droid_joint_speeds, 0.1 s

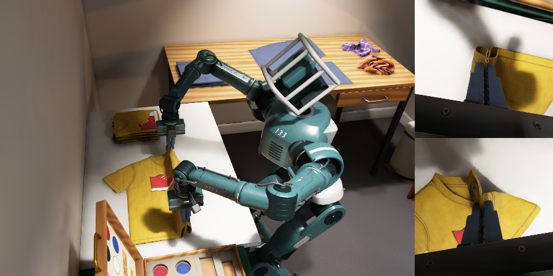R joints 116 37 -114 96 109 -80 -34, 482 -172 85, 2 1 -100, -100 4 -2, 4. L joints 116 39 -115 91 110 -83 -46, 499 211 85, -1 2 -100, 100 -4 -1, 3. Torso joints 252. Base. Camera 670 1024 1100, -22 -75 -63, -97 25 4

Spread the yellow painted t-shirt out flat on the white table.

[0.11, -0.14, 0.05, -0.37, 0.17, -0.20, -0.22, 1.00, 0.07, -0.18, 0.09, -0.40, 0.13, -0.22, -0.20, 0.97, -0.024, 0.000, 0.000, 0.00]
